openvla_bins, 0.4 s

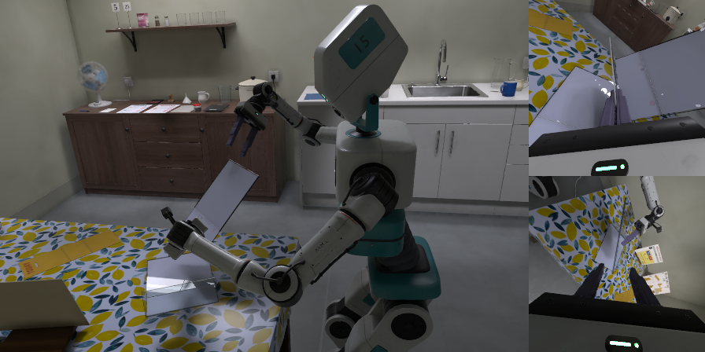R -101 -99 1490, -37 87 -32, -63 -49 -60, 60. L -237 210 1321, -8 22 97, 70 -68 21, 2. Base. Camera 825, -6 -92 -38

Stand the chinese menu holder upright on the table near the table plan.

115 155 118 129 130 127 113 129 127 127 135 128 127 0 128 128 128
